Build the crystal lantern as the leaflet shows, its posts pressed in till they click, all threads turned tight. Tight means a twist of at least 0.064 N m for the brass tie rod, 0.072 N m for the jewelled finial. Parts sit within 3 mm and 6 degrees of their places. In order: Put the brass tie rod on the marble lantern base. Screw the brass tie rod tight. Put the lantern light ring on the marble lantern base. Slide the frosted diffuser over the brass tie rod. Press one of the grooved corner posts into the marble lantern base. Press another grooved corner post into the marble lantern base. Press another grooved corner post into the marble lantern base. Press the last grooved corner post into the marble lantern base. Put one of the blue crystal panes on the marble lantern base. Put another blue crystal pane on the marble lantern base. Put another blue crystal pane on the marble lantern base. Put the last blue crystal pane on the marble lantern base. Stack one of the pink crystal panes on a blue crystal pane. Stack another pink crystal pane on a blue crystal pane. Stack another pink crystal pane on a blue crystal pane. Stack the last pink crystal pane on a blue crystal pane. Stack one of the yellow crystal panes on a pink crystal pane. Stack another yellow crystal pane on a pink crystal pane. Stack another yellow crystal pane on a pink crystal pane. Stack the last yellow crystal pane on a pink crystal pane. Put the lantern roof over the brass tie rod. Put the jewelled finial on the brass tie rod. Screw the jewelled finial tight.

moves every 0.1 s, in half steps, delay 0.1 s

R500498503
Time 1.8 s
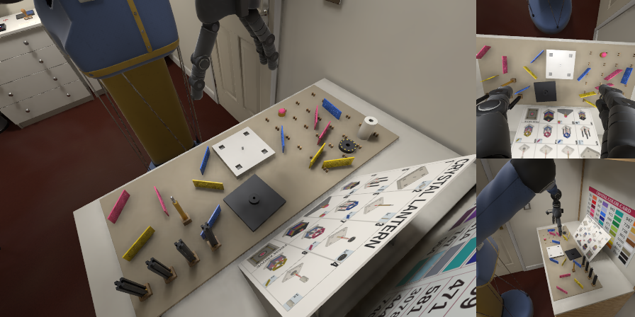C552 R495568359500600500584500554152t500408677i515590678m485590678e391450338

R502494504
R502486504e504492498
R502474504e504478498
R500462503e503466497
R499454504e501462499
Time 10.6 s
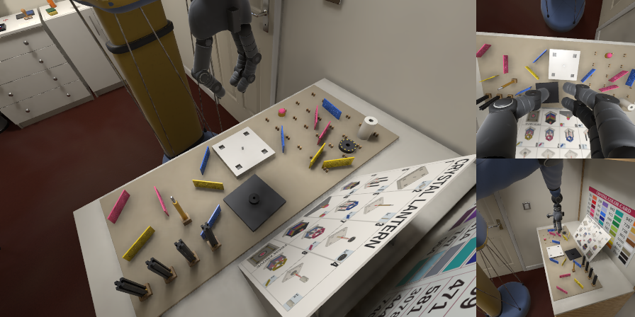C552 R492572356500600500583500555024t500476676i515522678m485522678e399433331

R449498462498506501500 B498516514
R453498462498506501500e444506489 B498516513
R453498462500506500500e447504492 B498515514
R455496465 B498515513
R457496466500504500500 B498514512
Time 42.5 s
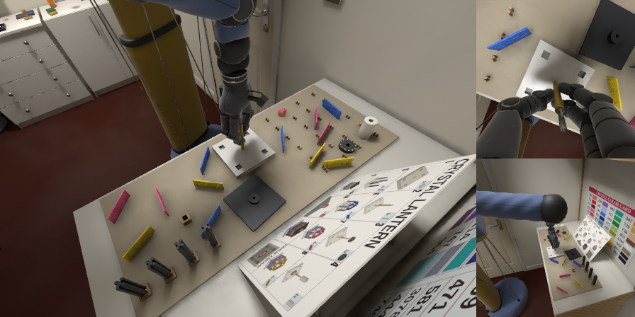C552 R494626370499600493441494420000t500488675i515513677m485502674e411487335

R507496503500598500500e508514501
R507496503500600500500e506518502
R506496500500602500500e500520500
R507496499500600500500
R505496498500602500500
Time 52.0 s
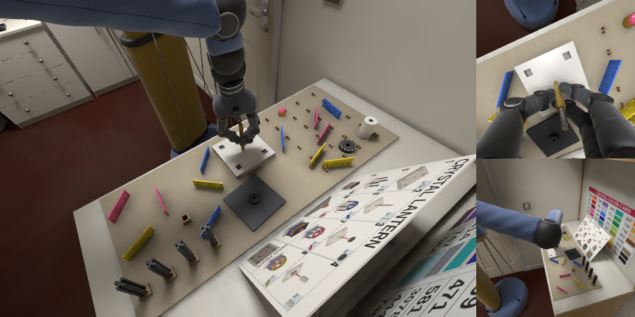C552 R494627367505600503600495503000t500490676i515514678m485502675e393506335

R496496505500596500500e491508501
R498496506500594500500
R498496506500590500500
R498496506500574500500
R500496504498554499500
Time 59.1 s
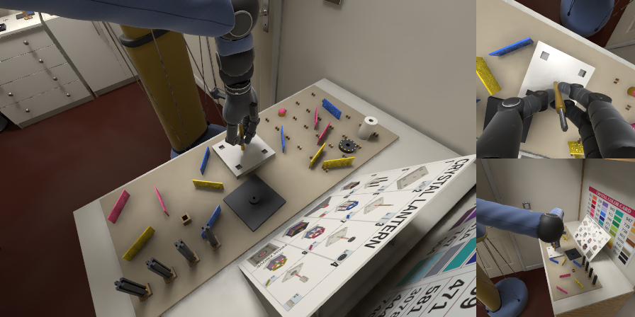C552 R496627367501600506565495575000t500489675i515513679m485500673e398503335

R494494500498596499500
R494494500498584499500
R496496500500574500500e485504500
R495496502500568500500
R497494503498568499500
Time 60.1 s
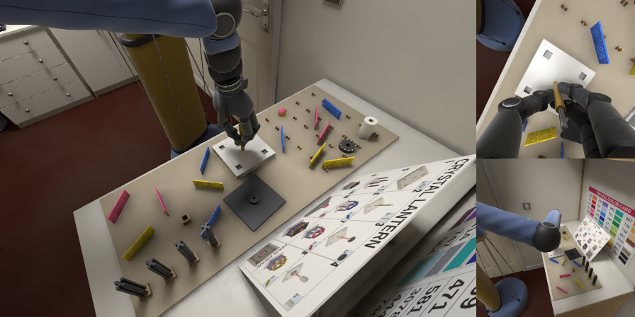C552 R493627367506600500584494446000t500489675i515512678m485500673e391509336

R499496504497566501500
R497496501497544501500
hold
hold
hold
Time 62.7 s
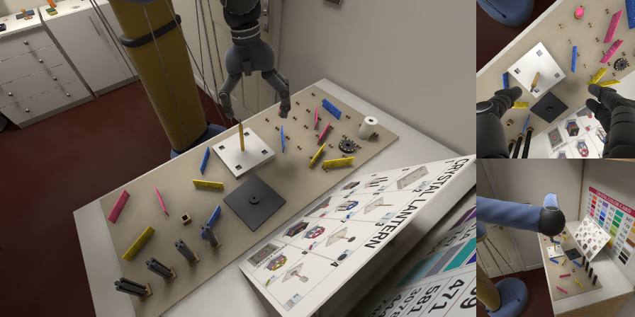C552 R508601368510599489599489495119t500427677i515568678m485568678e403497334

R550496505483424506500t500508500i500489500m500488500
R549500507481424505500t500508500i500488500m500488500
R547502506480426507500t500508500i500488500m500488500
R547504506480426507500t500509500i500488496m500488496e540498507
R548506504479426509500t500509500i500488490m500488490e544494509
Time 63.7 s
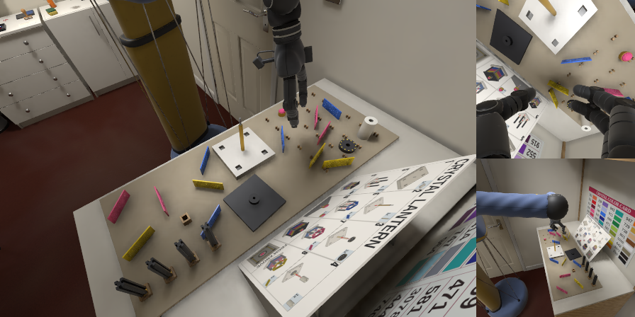C552 R534605368519595475522521595062t500455673i515539668m485539667e428493338

R547512506474426516500t500499501i500500499m500500499
R547514506474426516500t500502495i500501500m500499500
R545514505475428518500t500508494i500496499m500496499e545494516
R547514506475430518500t500501496i500501500m500501500e547488517
R548516504473430519500t500499498
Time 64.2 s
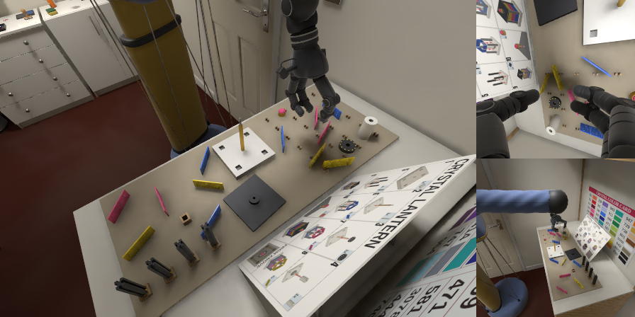C552 R547609368522592468455538581053t500462668i515537667m485536667e440492342

R545518505473430519500t500498498
R545520505472428521500i500501500
R543520504472430521500e546492520
R545520505471432523500e553488523
R545518505471432523500e552486527
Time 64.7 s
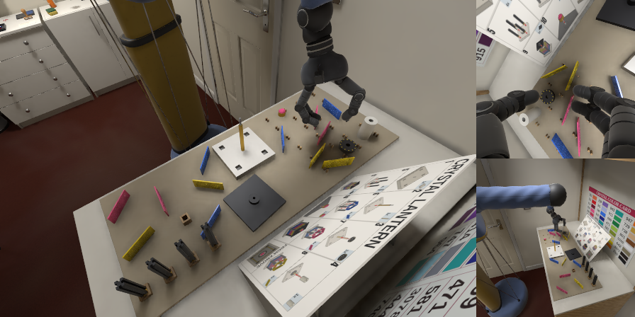C552 R559615368526589462411537526056t500460666i515539667m485539667e454489348

R545520505471432525500
R545522505470432527500
R545520505470432527500
R543520504470434527500
R542524504470440527500e552504536
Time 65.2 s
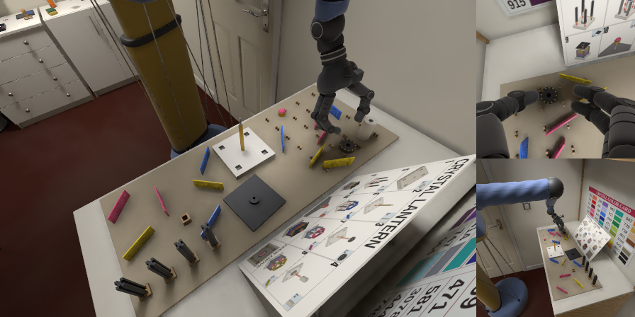C552 R572621368530585456409512461056t500460666i515539667m485539667e469485356

R536530506473448524500e537528526
R526540504480462518500e525542519
R512548503490478509500e516540515
R503546503497490503500e508536507
R500532504e497538501
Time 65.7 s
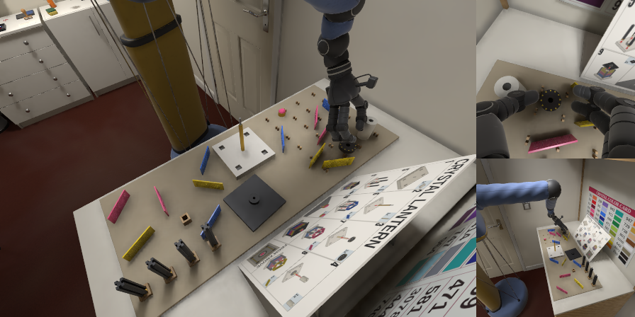C552 R579631368532582453428488431056t500460666i515539667m485539667e479490363

R499520504e489542496
R501508503e489534496
R499504504e491526496
Re494514498
hold
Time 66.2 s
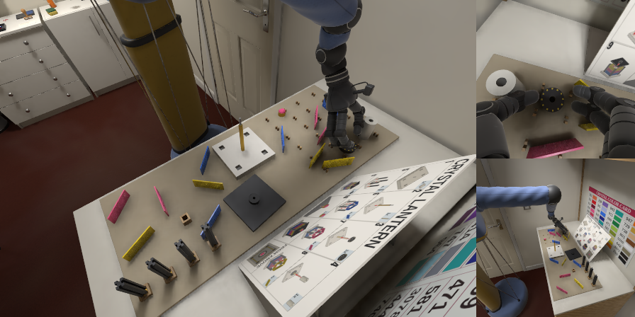C552 R579636368532582453429488431056t500460666i515539667m485539667e477497362

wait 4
R499498502
hold
R497498503
hold
hold
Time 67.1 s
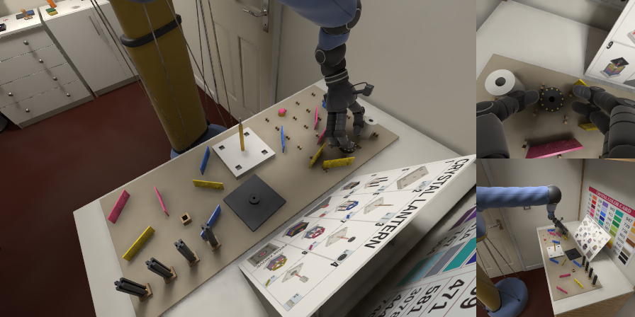C552 R579636368532582453429489431056t500460666i515539667m485539667e477497362

R501484503
R501470503
R502454501
R502450501498498499500
R506466500498496499500
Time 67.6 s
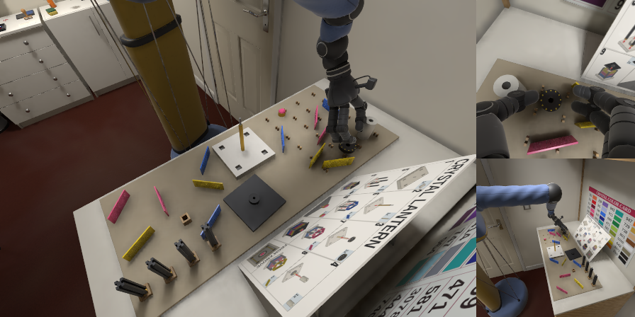C552 R579629368533582453429489431056t500460666i515539667m485539667e476494361

R507492499499496502500
R507520499499496502500
R504538501500498500500
R499538504
R499524502
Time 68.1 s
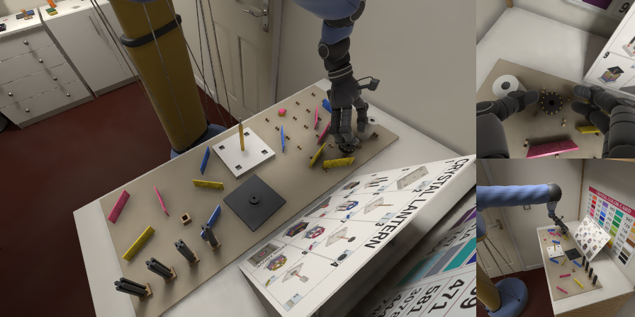C552 R581633367533582454431488429056t500460665i515539667m485539667e476494361

R499510502
R499504504
hold
hold
hold
R500506504496504499500
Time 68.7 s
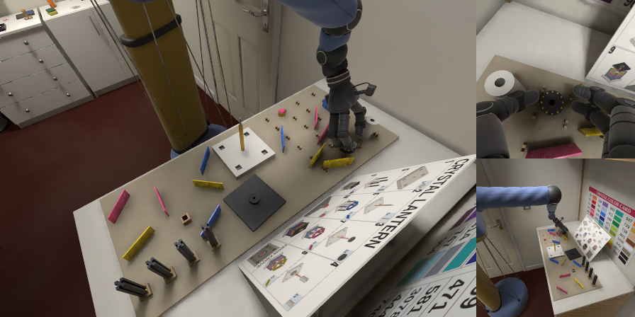C552 R581636367534582454431488429056t500460665i515539667m485539667e476497362

R500516504493506495500
R500526504493506495500
R501526503495504496500
R501520503
R499514504498502499500t500502498i500496494m500496494
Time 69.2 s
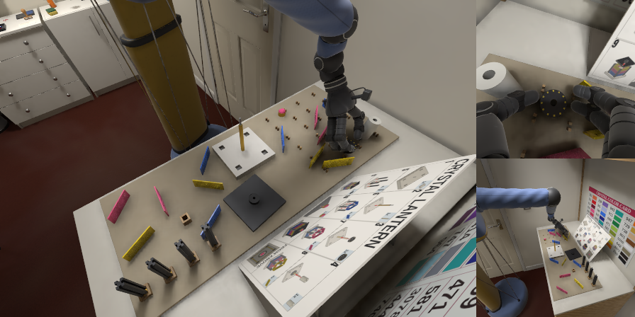C552 R581641367534579449428487432056t500460665i515539667m485539667e479502364

R499508504t500509494i500493496m500494496
R499506504t500504498i500498500m500498500
R499502502t500506497i500496500m500496500
R499502502t500508497i500494499m500493499
R499504502t500509497i500492498m500492498
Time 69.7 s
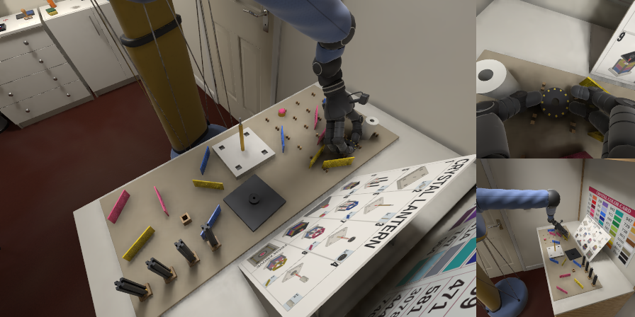C552 R581644367534579449427487432046t500466662i515534664m485535664e480504365

R501504503t500506497i500495497m500492497
R501506503t500511494i500490494m500485493
Rt500508496i500494496m500487495
R499506504t500507497i500497498m500488496
hold
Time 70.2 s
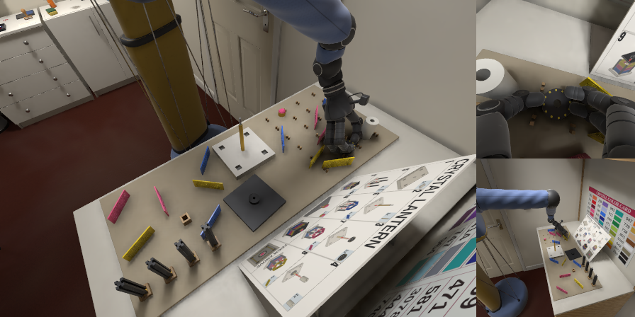C552 R581644367534579448428486432035t500471659i515522658m485534661e480505365

Rt500506498
Rt500505498i500501501m500489498
Ri500502501m500490498
Rt500504498
Rt500503498i500502500m500491498
Rm500491499
hold
Rt500505498
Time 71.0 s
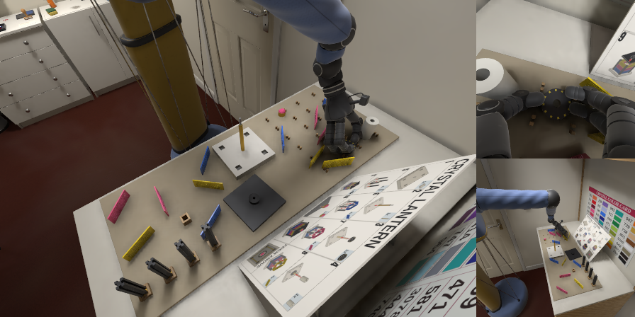C552 R581644367533579448428486432037t500470659i515524659m485534661e480505365

Rt500506498i500499500m500490498
Rm500489498
R498502506t500506498i500498500
R498490506
R498474506
R499450502t500505498i500501500m500490498
R499434502t500503498i500503500m500492498
R496432505i500503501
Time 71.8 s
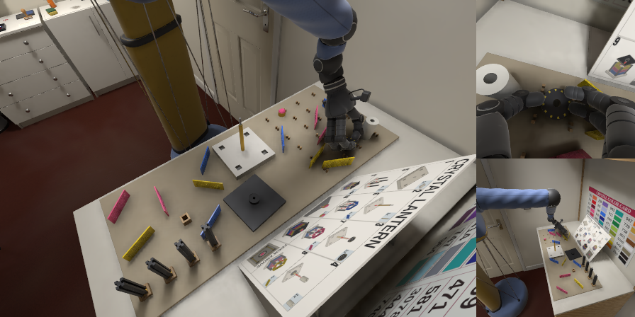C552 R581640367534579449427487432036t500470659i515523659m485534662e479502364

R488436504
R464444503t500505498i500500501m500491497
R442448500t500507498i500498499m500490497
R413454502500502500500t500508497
R397456500i500497499m500489497e435466459
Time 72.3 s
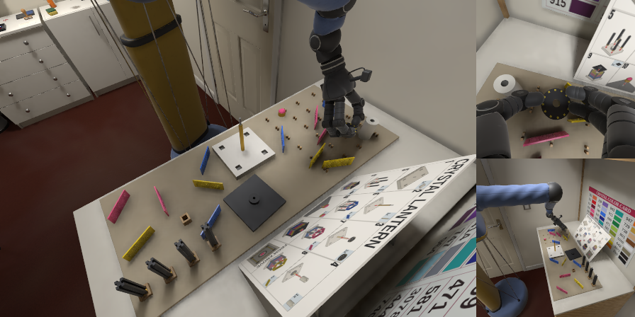C552 R574624367534579449427488432037t500470659i515525660m485533662e472491358

R385458502499502502500e431468457
R385458502499504502500t500508497e433468463
R385460502
R385458501
R385458502499502502500t500506497i500501500m500490497
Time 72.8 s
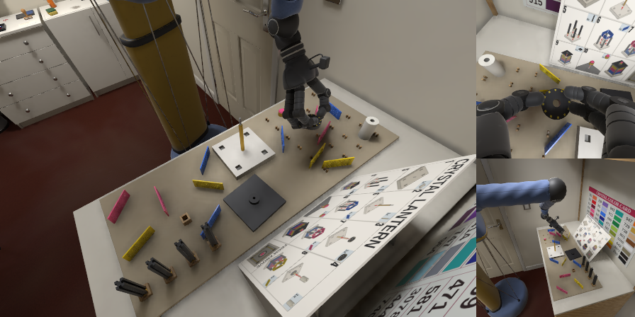C552 R545613367534579448426488434035t500470659i515522658m485534662e453482347

R385458502499504502500i500502500
R385460502m500491497e422472473
R388460500499504502500t500505498e417472475
R396464502e418478478
R405474501t500506497m500490497e428486482
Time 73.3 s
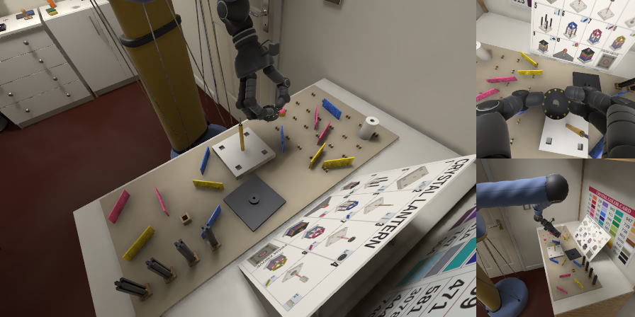C552 R515603367533579448425488435036t500470659i515524659m485534662e432474339

R426488501499502502500e441500485
R447504503i500499500e455512488
R471516503499502502500t500507497m500489496
R488518504t500505498i500500501m500491497
R499514504t500504499i500502501m500492498
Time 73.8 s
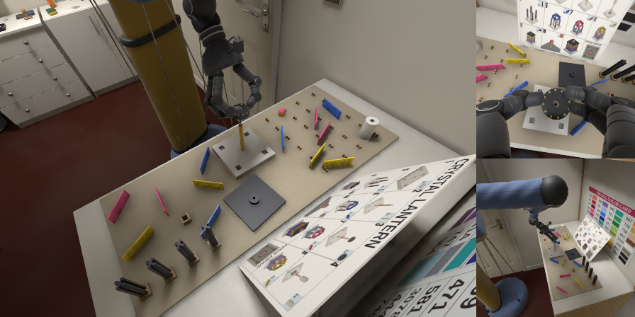C552 R497602367532579447424488436036t500470659i515524659m485534662e419474336

R500506504
hold
Rt500504498
hold
hold
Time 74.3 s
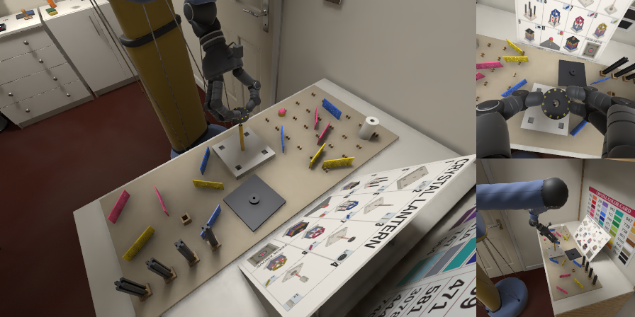C552 R497604367532579447424487436037t500470659i515525659m485533662e420475336

Rt500505498
R500498504m500492497
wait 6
R500496506
hold
hold
hold
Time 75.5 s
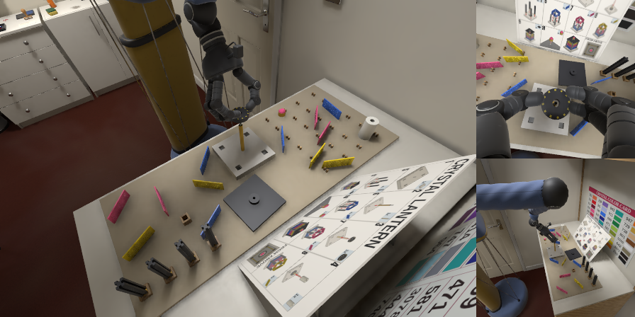C552 R497604367532579447424487436037t500470659i515525659m485533662e420475337

R501506503499500502500
R500516500
R499526502499502502500
R499528504
R500524506
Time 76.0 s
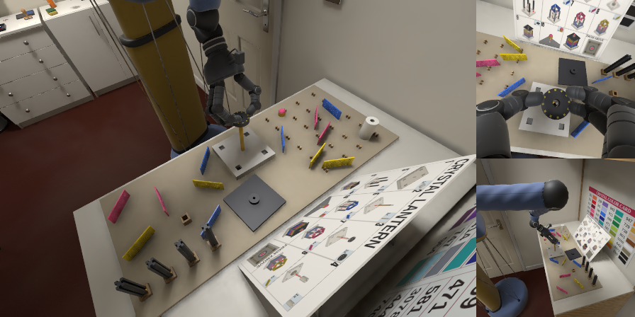C552 R497608367530579447424486436037t500470659i515525659m485533662e422478337

R500514504
R498510506
R498508506
hold
hold
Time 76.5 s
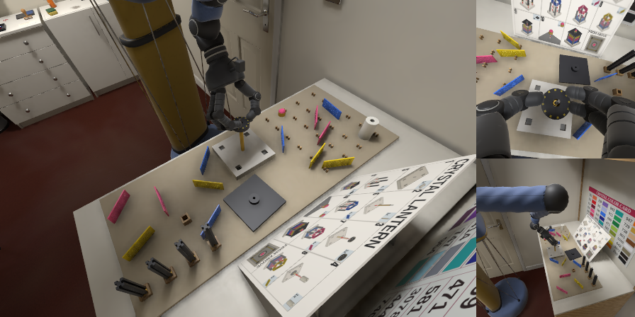C552 R497613367530579447424486437037t500470659i515525659m485533662e423481337

hold
R500508504
R500522504e474536494
R500540504e462562491
R499552504t500506498i500499500m500491498e452580491
R499560504e447584494
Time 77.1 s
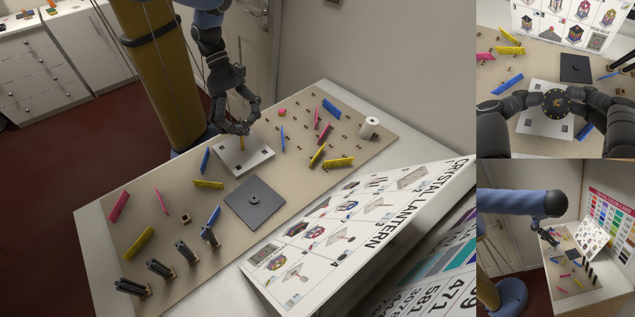C552 R497618367530579447424486437037t500470659i515525659m485534662e420488336

R499562504501498498500t500506497i500499499m500490497e454562497
R500556504500498496500t500507497i500499499
R500552506i500498499m500489496
R500538506t500508496
R499528504m500488496
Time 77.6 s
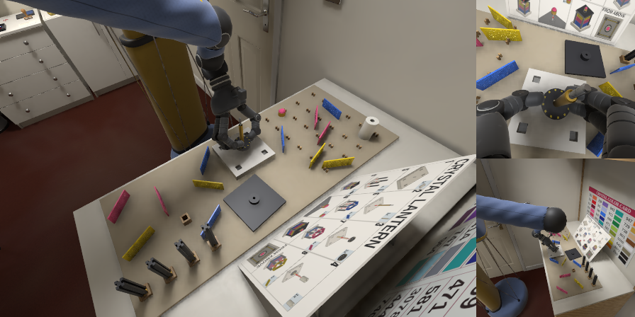C552 R497634366531579447424487436036t500470659i515524659m485534662e415504336

R499518504
R500512506t500506497i500501500m500491497
Rt500504498i500503501m500492498
R500500504m500492498
hold
